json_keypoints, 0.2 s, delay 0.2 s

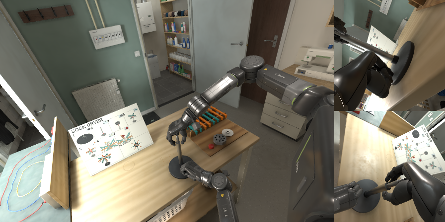R 501 -70 198, 0 0 -100, 83 55 1, 25, tips 15 26 124, 24 67 125, 6 67 125, -10 40 64, -22 39 59. L 459 -30 20, 63 22 -74, -75 41 -52, 0, tips 21 -44 80, 17 -51 125, 6 -43 75, -10 -40 66, -22 -38 60. Base. Camera 168 351 758, 55 -62 -56, -81 -57 -15
{"right": {"points": [500.1, -70.4, 318.2, 481.6, -82.5, 198.1, 519.4, -57.3, 198.4], "thumb": [14.7, 26.4, 124.2], "index": [23.7, 66.6, 125.2], "middle": [6.0, 67.0, 125.2], "ring": [-9.8, 40.5, 64.0], "little": [-21.5, 39.3, 59.0]}, "left": {"points": [383.0, -57.0, 109.3, 451.6, -26.0, 15.2, 466.5, -34.3, 25.6], "thumb": [21.5, -44.4, 80.3], "index": [16.7, -50.6, 125.2], "middle": [5.8, -43.3, 74.8], "ring": [-9.9, -40.0, 66.2], "little": [-22.3, -38.4, 59.6]}, "base": [0.0, 0.0, 0.000]}

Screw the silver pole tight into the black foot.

{"right": {"points": [500.3, -70.2, 317.4, 486.0, -78.3, 197.3, 515.4, -60.6, 197.5], "thumb": [14.7, 31.4, 124.2], "index": [23.7, 60.9, 125.2], "middle": [6.0, 59.7, 125.3], "ring": [-9.8, 40.5, 66.5], "little": [-21.3, 39.3, 59.1]}, "left": {"points": [384.0, -55.4, 101.4, 450.9, -23.6, 6.5, 466.1, -31.9, 16.5], "thumb": [21.4, -44.5, 80.4], "index": [17.6, -47.0, 123.4], "middle": [5.7, -43.3, 75.6], "ring": [-10.1, -40.2, 65.9], "little": [-22.3, -38.4, 59.5]}, "base": [0.0, -0.1, 0.000]}
